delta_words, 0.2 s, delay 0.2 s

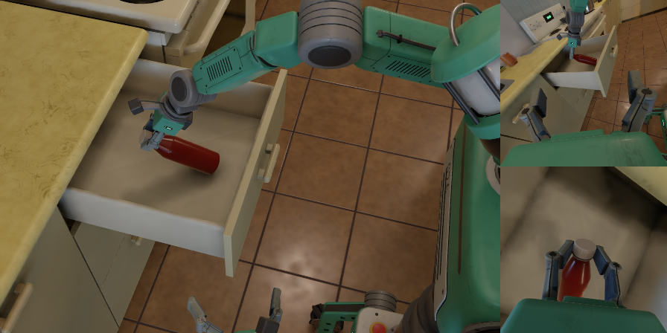R -224 1038 812, -54 84 7, 0 -8 100, 34. L -23 892 375, -21 22 95, 97 16 18, 116. Camera 1162, 0 82 58, 100 0 0

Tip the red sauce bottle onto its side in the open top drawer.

R left 60 down 62 away 2 tipaway 5 tipleft 3 close 9 L right 0 tipaway 0
